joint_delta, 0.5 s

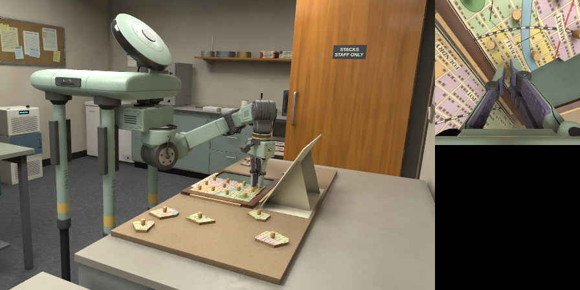R joints -64 106 68 117 66 101 62, 619 17 49, 0 0 -100, -87 49 0, 8. Torso joints 601. Base. Camera 950 -1096 403, -40 90 -20, 91 41 4

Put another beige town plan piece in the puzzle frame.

R500500501500501500500511
